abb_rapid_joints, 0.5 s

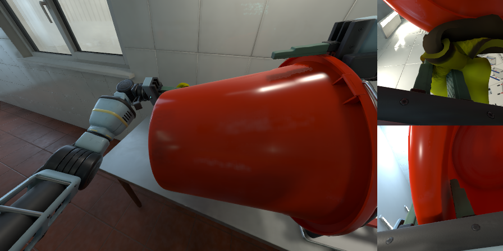R joints 132 73 -84 118 -27 39 48, 436 -169 546, 25 95 -17, -7 -15 -99, 31. L joints 88 11 -28 50 122 -85 -2, 623 37 402, -16 -99 5, 35 -10 -93, 20. Torso joints 442. Base. Head 0 40. Camera 179 0 615, 77 0 -64, 0 -100 0
T_ROB_R: MoveAbsJ [131.7,73.2,-83.5,117.9,-27.1,39.2,48.1], vmax, fine, tool0;
T_ROB_R: g_MoveTo 30.8;
T_ROB_L: MoveAbsJ [88.0,10.7,-27.7,50.1,122.2,-84.7,-1.9], vmax, fine, tool0;
T_ROB_L: g_MoveTo 19.9;
Set_torso [442.4];
Set_base [0.0,0.0,0.0];
Set_head [0.1,39.9];

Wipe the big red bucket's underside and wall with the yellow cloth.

T_ROB_R: MoveAbsJ [129.9,74.1,-82.5,119.5,-25.3,35.0,44.8], vmax, fine, tool0;
T_ROB_R: g_MoveTo 0.0;
T_ROB_L: MoveAbsJ [87.5,9.9,-31.3,45.8,124.8,-84.6,5.6], vmax, fine, tool0;
T_ROB_L: g_MoveTo 10.9;
Set_base [0.0,-0.2,0.0];
